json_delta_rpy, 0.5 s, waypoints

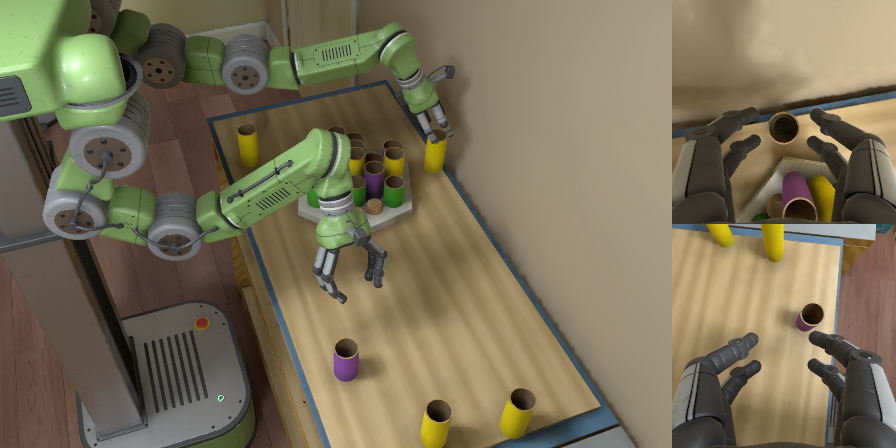R 424 -382 166, 6 -45 -89, -99 -15 1, 56, tips 18 -36 147, 18 36 147, -18 36 147, -18 -36 146. L 770 10 143, 46 -9 -88, -19 -98 0, 56, tips 19 36 146, 18 -36 146, -18 -36 147, -18 37 147. Base. Camera 146 -1099 1165, 22 64 -74, 95 -32 0

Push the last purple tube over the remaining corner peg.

{"right": {"position": {"x": -38.6, "y": -68.5, "z": -26.8}, "rotation": {"roll": -0.5, "pitch": -0.5, "yaw": -18.8}, "grip": 0.45, "thumb": {"thumb_x": 0.0, "thumb_y": -0.2, "thumb_z": 0.0}, "index": {"index_x": 0.0, "index_y": 0.8, "index_z": 0.0}, "middle": {"middle_x": 0.0, "middle_y": 0.3, "middle_z": 0.3}, "ring": {"ring_x": 0.0, "ring_y": -0.2, "ring_z": 0.0}}, "left": {"position": {"x": 0.0, "y": 0.1, "z": -0.1}, "thumb": {"thumb_x": 0.0, "thumb_y": 0.2, "thumb_z": 0.0}, "index": {"index_x": 0.0, "index_y": -0.3, "index_z": 0.0}, "middle": {"middle_x": 0.0, "middle_y": 0.1, "middle_z": 0.1}, "ring": {"ring_x": 0.0, "ring_y": -0.1, "ring_z": 0.1}}, "base": {"forward": 0.2, "left": -0.1, "turn_left": 0.0}}
